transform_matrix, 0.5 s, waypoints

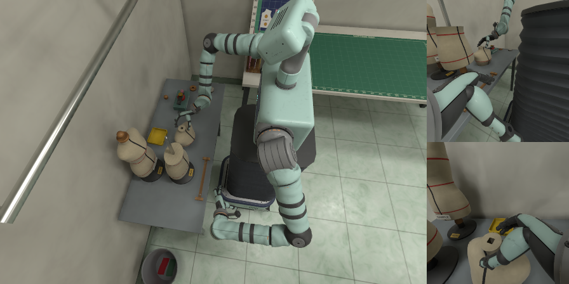R 456 -57 134, 8 77 -63, 99 -15 -6, 64, tips 12 1 105, 18 78 105, 4 78 105. L 143 296 127, -46 -49 -75, -73 68 0, 81, tips 12 24 95, 17 -102 98, 3 -102 98. Base. Camera 155 519 1134, 10 -45 -89, -99 -16 -2
right matrix: 0.141 0.987 0.080 0.456 0.617 -0.151 0.772 -0.057 0.774 -0.059 -0.631 0.134; gripper: 0.064; thumb: 0.012 0.001 0.105; index: 0.018 0.078 0.105; middle: 0.004 0.078 0.105
left matrix: -0.508 -0.730 -0.457 0.143 -0.545 0.683 -0.486 0.296 0.667 0.002 -0.745 0.127; gripper: 0.081; thumb: 0.012 0.024 0.095; index: 0.017 -0.102 0.098; middle: 0.003 -0.102 0.098
base: 0.000 0.000 0.000

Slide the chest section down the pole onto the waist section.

right matrix: 0.141 0.987 0.081 0.457 0.618 -0.152 0.771 -0.053 0.773 -0.059 -0.631 0.129; gripper: 0.057; thumb: 0.012 0.006 0.105; index: 0.018 0.073 0.105; middle: 0.004 0.073 0.105
left matrix: -0.508 -0.730 -0.456 0.143 -0.545 0.683 -0.486 0.296 0.667 0.002 -0.745 0.128; thumb: 0.012 0.024 0.096; index: 0.018 -0.104 0.095; middle: 0.004 -0.103 0.098
